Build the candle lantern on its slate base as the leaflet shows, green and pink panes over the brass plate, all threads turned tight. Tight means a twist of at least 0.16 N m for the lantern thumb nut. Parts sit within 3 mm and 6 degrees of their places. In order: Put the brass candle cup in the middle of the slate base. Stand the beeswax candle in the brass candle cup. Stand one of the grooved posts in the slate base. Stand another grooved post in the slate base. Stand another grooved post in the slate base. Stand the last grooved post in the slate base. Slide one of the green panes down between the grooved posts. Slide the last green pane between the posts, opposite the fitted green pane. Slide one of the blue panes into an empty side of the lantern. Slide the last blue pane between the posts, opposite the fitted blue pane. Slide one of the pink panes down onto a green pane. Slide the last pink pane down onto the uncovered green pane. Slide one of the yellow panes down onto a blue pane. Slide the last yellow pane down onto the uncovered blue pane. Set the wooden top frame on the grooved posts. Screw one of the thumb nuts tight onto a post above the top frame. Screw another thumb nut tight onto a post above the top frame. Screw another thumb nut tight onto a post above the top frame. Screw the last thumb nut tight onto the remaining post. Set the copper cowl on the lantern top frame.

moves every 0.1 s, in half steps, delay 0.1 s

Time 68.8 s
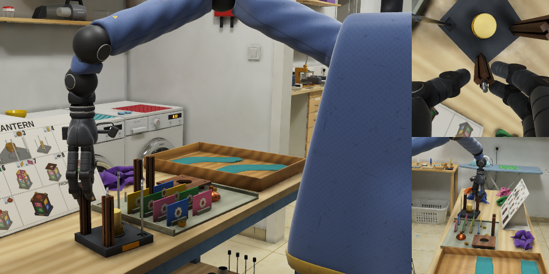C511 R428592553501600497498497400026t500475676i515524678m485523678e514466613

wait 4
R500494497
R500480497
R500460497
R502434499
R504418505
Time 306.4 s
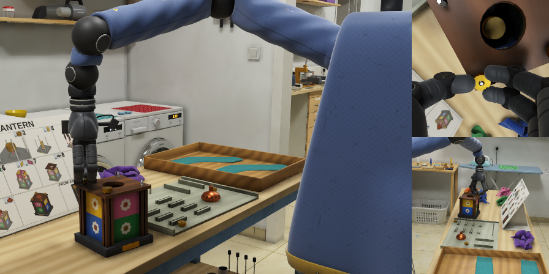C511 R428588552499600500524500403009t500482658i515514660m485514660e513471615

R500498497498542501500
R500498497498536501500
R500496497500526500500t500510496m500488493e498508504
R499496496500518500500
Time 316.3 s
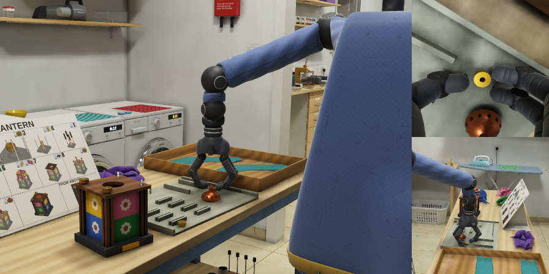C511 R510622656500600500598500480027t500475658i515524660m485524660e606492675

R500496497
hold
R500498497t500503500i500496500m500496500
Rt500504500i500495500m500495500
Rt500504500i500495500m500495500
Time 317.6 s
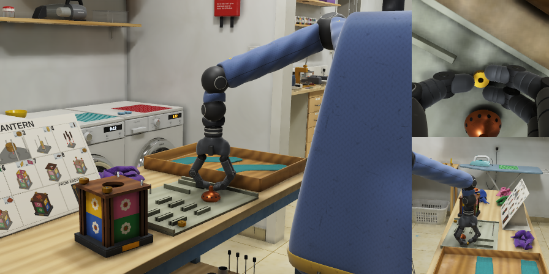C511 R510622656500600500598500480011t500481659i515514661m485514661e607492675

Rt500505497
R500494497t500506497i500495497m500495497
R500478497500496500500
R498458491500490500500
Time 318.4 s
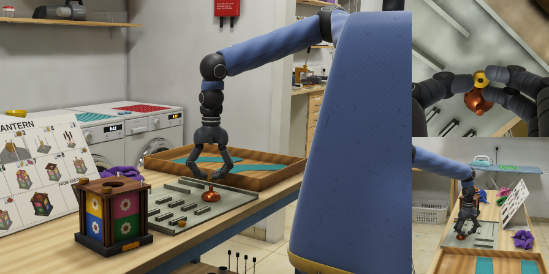C511 R507610649500600500600500504011t500481659i515514660m485514660e605486673

R460452406500434500500e441460478
R461454403500434500500
R461456403499436498500
R461456403499436498500
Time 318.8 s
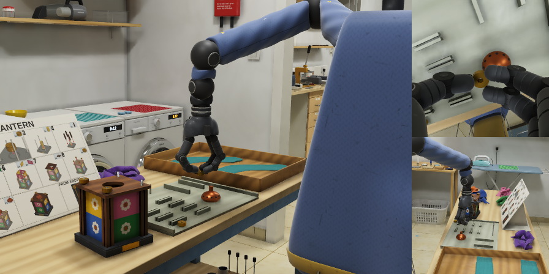C511 R498601630500600501587500549011t500481659i515514660m485514660e593475668

R459454402500436500500e435460465
R459456402498436501500e437458461
R459456402497434500500e437460461
R459456405499434498500e437464461
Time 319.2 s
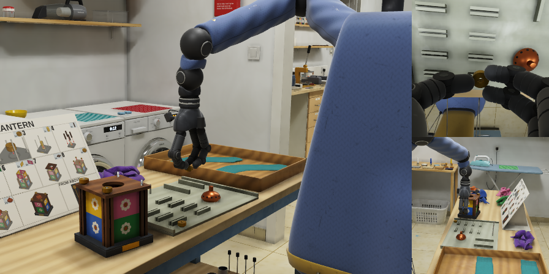C511 R490592609499600501555499583011t500481659i515514660m485514660e579466660

R459456405500436500500e438464455
R461458403498436501500e441464452
R459456402497436500500e441462450
R458456403497436500500e442464447
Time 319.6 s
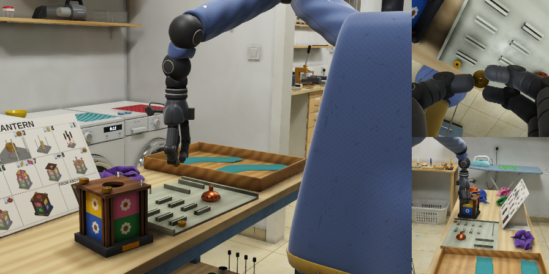C511 R481583590499600501511499599011t500481659i515514660m485514660e565457650

R459456405500436500500
R461458403498436501500
R459458402497436500500
R459464402497436500500e446470433
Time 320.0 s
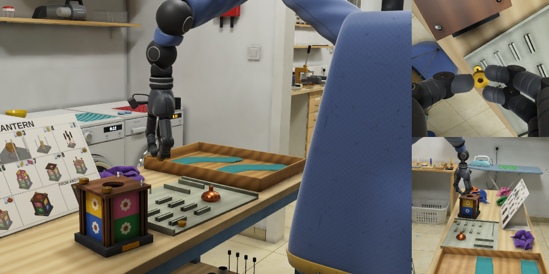C511 R472575570499600500465499594011t500481659i515514660m485514660e552449637

R460478406500438500500
R465494415500444500500
R477514446498464501500
R492528478498482501500
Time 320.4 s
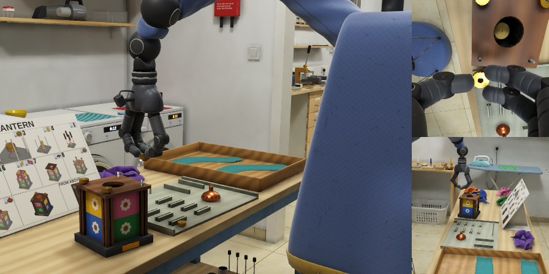C511 R464572552499600500429499571011t500481659i515514660m485514660e540443622

R500522497
R502508499
hold
R502498496500500500500
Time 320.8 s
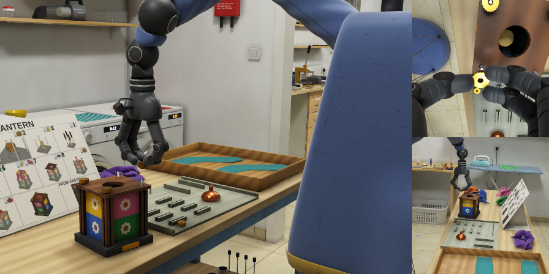C511 R464576551499600500426499568011t500481659i515514660m485514660e537445622

hold
R499502498499500498500
R494504499497500497500
R497508500
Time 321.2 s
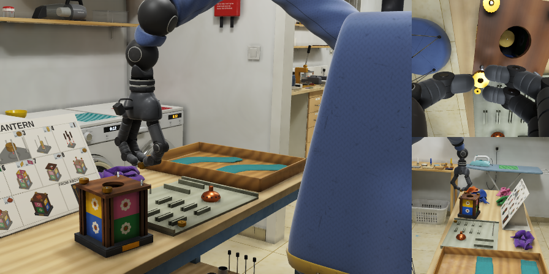C511 R464576551500600499426500568011t500481659i515514660m485514660e537446622

R499508498
R500508497
R500508497
R500510497
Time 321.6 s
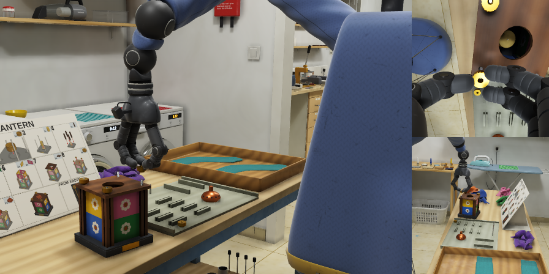C511 R463578551500600498426501568011t500481659i515514660m485514660e536447622

R500510497
R500510497
R500510497
R500510497
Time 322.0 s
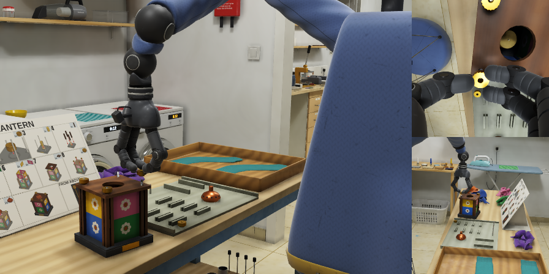C511 R463581551500600498426501568011t500481659i515514660m485514660e535449623

R500508497
R502508496
R502508496
R500510497
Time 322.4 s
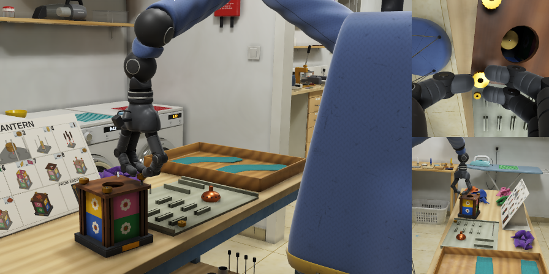C511 R464583551500600498426501568011t500481659i515514660m485514660e534450623

R500498497
hold
hold
hold
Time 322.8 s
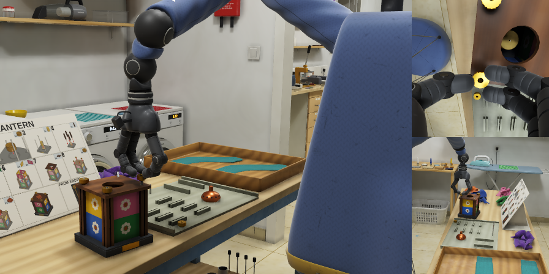C511 R463583551500600498426501568011t500481659i515514660m485514660e534451623

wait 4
R500500497
hold
R500500497
R500500497
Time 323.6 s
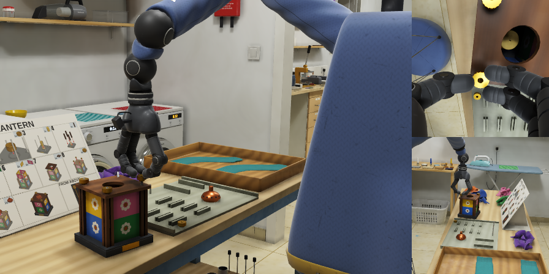C511 R463584551500600498426501568011t500481659i515514660m485514660e533451623

R500502497
hold
hold
R500500497
hold
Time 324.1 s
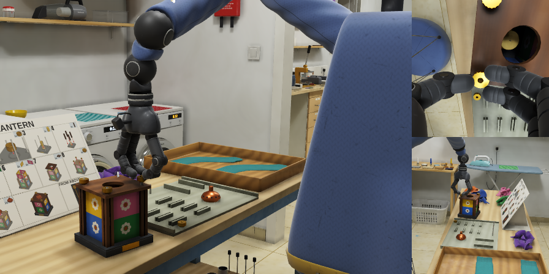C511 R463584551500600498426501568011t500481659i515514660m485514660e533451623

R502502496
hold
R500500497
R500500497
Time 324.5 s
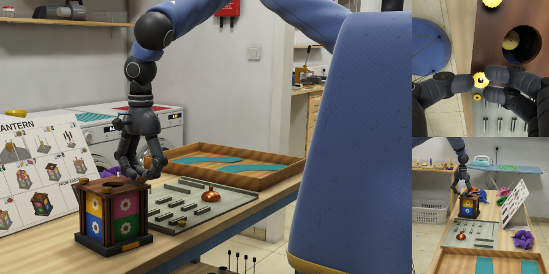C511 R464585551500600498426501568011t500481659i515514660m485514660e533452623

hold
R500500497
hold
hold
hold
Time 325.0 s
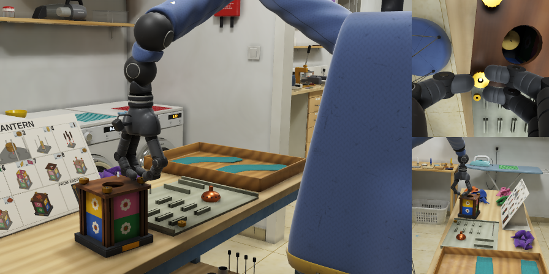C511 R463585551500600498426501568011t500481659i515514660m485514660e533452623

hold
hold
R501498494501502502500
R501498494501516502500
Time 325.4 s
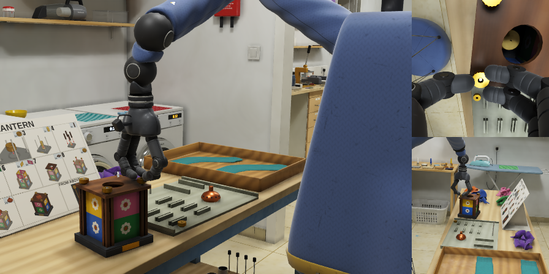C511 R464585551500600498426501568011t500481659i515514661m485514660e533452623

R501498494502532499500
R499498496502552499500
R499498496500570500500
R498498494500586500500
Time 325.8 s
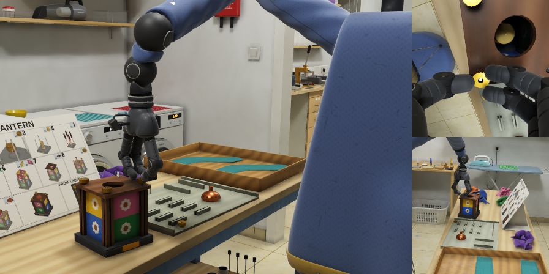C511 R464585551500600499448501585011t500481659i515514661m485514660e532454624

R498498494502596499500e493526513
R498498494502600499500
R498498494500600500500
R496498495500600500500e496524514
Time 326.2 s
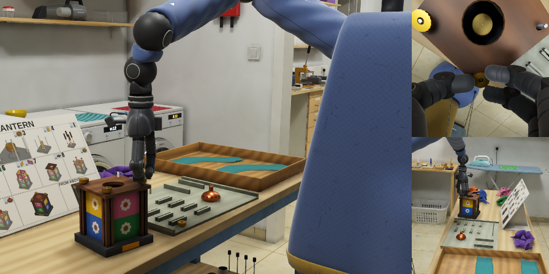C511 R463585551500600499513501599011t500481659i515515661m485514660e531459627

R497498497502600499500
R497498497502602499500
R496498498500602500500
R496498498500600500500
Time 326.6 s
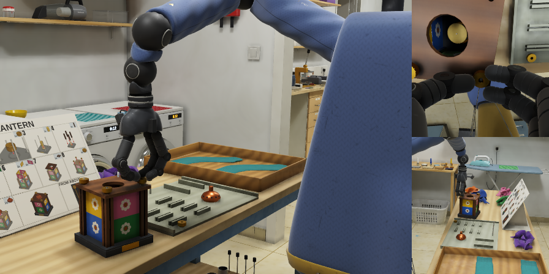C511 R463585551500600499575501566011t500482659i515515661m485515661e530464630

R496498498502600499500e495524509
R496498498502600499500
R497498500502600499500
R497498500500600500500e499526514
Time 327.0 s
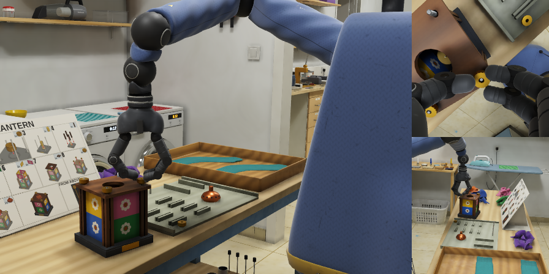C511 R463585551500600499600500500011t500482658i515515661m485515661e529469632

R499498498500602500500
R499498498500602500500
R499498498502600499500e498522510
R499498498502598499500
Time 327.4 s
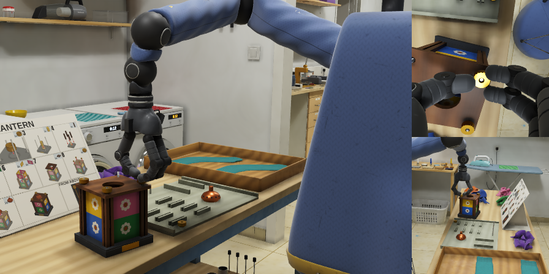C511 R463585552500600498581499441011t500482658i515515661m485515661e529474635

R499498498502594499500e503490497
R499498498500594500500e506480495
R499498498500598500500
R499498498500600500500
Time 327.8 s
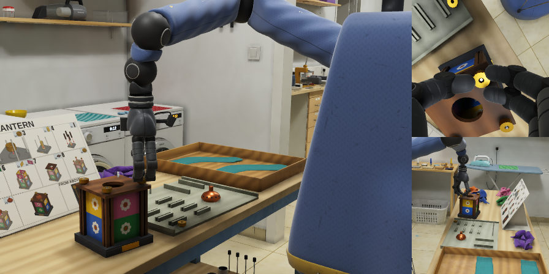C511 R463585552500600499526499403011t500482658i515515661m485515660e529473634

R499498498502598499500e496520508
R500498497502594499500e500492497
R500498497502594499500e505478493
R500498497500598500500
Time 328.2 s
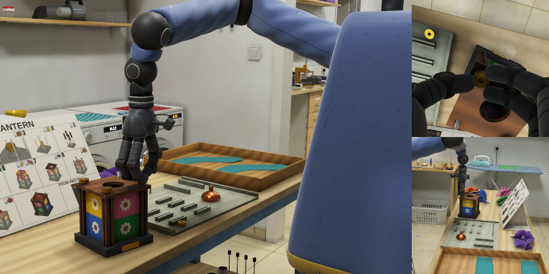C511 R464585552500600499450499413011t500482658i515515661m485515660e529475635

R500498497500600500500e501514507
R500498497500600500500
R500498497500600500500
R500498497500598500500e498520507
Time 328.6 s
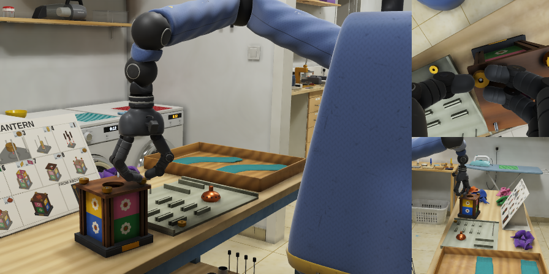C511 R464585551500600499406499467011t500481658i515514661m485514660e529475635

R499498496502594499500e502482493
R499498496502572499500e504472489
R500498497500536500500
R500498497
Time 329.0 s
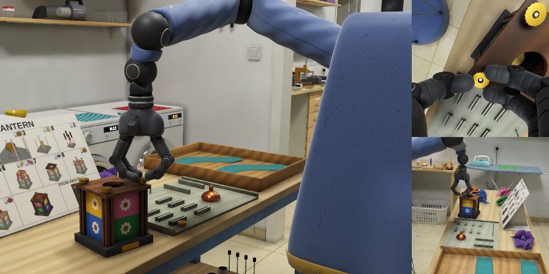C511 R464586551500600499403500525011t500481659i515514661m485514660e529474634

hold
hold
Rt500503499i500497499m500497499e502490496
R500498497500498500500t500499500i500499500m500499500e504478492
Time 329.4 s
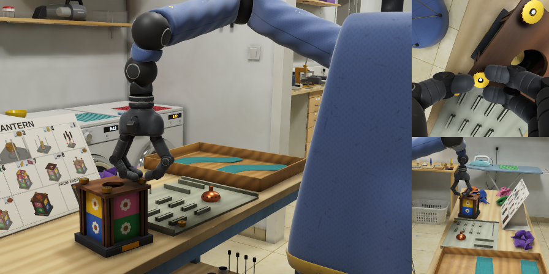C511 R464586551500600499403500525011t500481659i515514661m485514660e529474635

Rt500498500i500502500m500502500e505474491
R500498497500496500500t500497500i500503500m500503500e505480493
R502498496500492500500t500496500i500505500m500505500e503486495
R500498497501484502500t500493500i500510500m500510500
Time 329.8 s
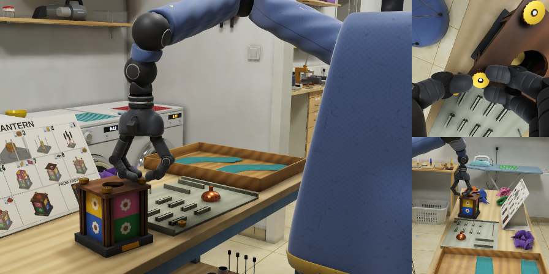C511 R464586551500600499403500523015t500479659i515516661m485516660e530469632

R502498499501468502500t500496500m500508500
R502498499500450500500
R500498497500428500500e503488495
R499500498500412500500
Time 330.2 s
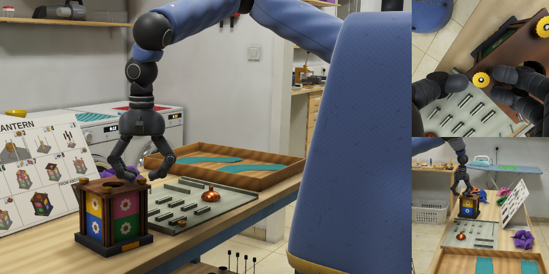C511 R464585551500600499400500502028t500474659i515525661m485524660e530467632

R499498498500402500500i500500499e505478491
R500498500500402500500
R500498497498402501500e505478491
R500500497498402501500
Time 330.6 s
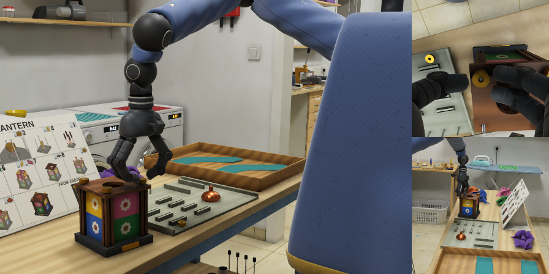C511 R464586552500600499426499433028t500474659i515525660m485525661e531462629

R499500498500402500500
R499500498500404500500e500498497
R497498497500408500500
R500498497500406503500
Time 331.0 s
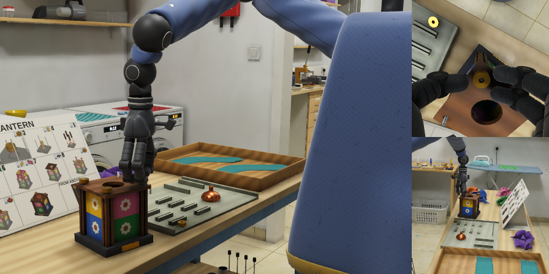C511 R463586552500600499487499401028t500474659i515525660m485525661e531459627

R500498497500402503500e503478487
R500498497500398500500
R499500496500398500500e501474482
R499500496500396500500
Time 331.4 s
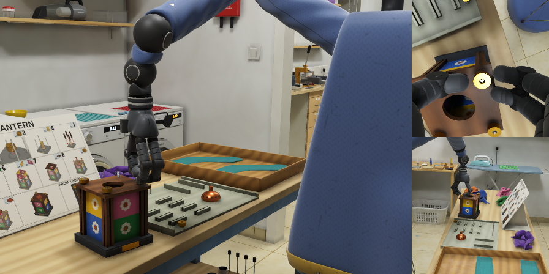C511 R463586552500600499547499412028t500474659i515525660m485525661e532454625

R499498496498396501500e505476481
R499498496498398501500
R500498497500398503500
R500500497500398503500e502476480
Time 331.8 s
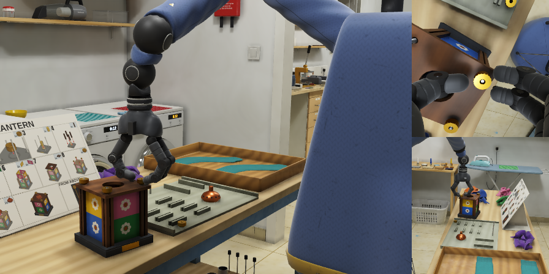C511 R463587551500600499597500476028t500474659i515525660m485525661e533449620

R502500496500396500500
R502498496500396500500e501472473
R502498496500398500500
R502498496498398501500
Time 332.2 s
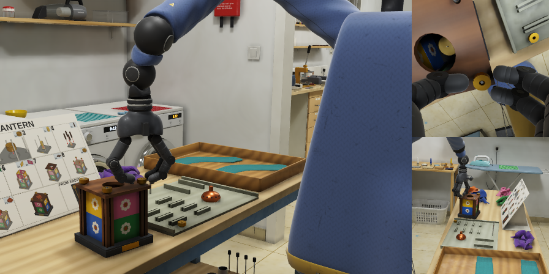C511 R463587551500600499588500548028t500474659i515525660m485525661e533443615

R502500496498396501500e502476478
R500500497498396501500
R502498496500396503500
R502500496498398501500e503476472
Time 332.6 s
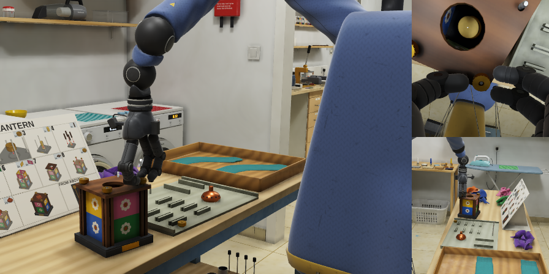C511 R463587551500600499540501592028t500474659i515525660m485525661e534437609

R502498499500398500500
R502498499500398500500
R503498497498396501500
R503500497498396501500e502478468
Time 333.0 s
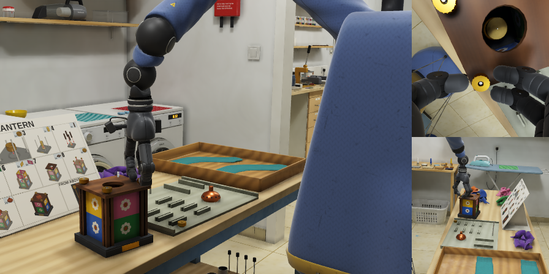C511 R463587551500600499467501595028t500474659i515525660m485525661e534432603

R503500500501398502500
R502498499501424502500
R500498497500464500500
hold
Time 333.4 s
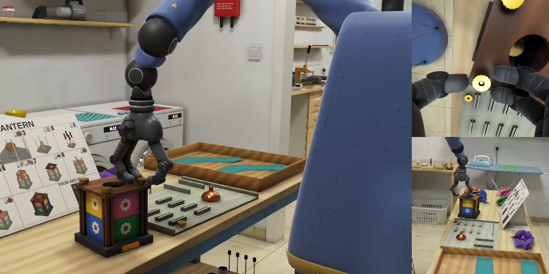C511 R464588551500600499413500550028t500474659i515525660m485525661e535427596

R499498498500500500500
Rt500501500i500499500m500499500
Rt500505500i500495500m500494500
hold
